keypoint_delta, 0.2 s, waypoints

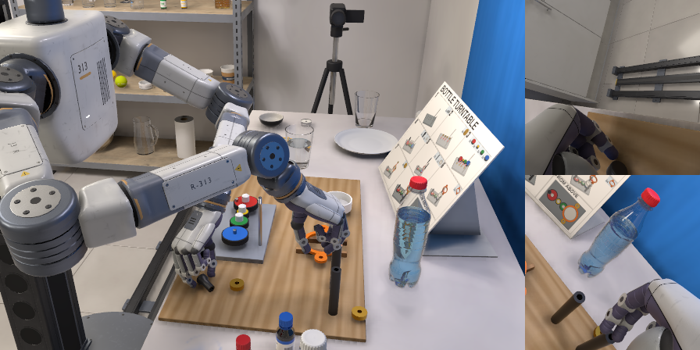R 95 537 758, 0 100 0, 98 0 19, 21, tips 15 28 124, 24 65 125, 6 65 125, -10 40 66, -21 39 60. L -123 662 830, 23 96 -17, 76 -7 65, 16, tips 15 -25 124, 15 -69 125, 6 -43 74, -10 -40 66, -22 -39 60. Camera 689, 0 46 89, 100 0 0

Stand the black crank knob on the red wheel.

R500500500496500499504500501t500501500i500500500m500500500r500500500l500500500 L500500500496500496505499504t500495500i500505500m500499500r500500500l500500500
